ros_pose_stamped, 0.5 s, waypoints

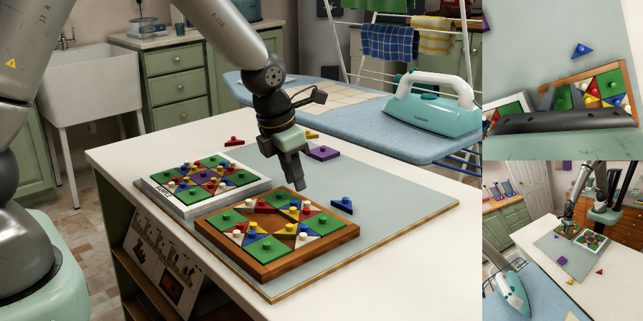R 554 -48 71, 24 -5 -97, -23 -97 -1, 28. Base. Camera 35 -686 473, 49 78 -40, 83 -56 -7
pose: {position: {x: 0.5538, y: -0.0480, z: 0.0713}, orientation: {x: 0.985, y: -0.116, z: 0.124, w: 0.012}}
gripper: {position: 0.0279}
base: {forward: 0.0000, left: 0.0000, turn_left: 0.000}

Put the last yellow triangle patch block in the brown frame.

pose: {position: {x: 0.6943, y: 0.0968, z: 0.0720}, orientation: {x: 0.975, y: -0.088, z: 0.203, w: 0.013}}
base: {forward: -0.0001, left: -0.0003, turn_left: 0.000}
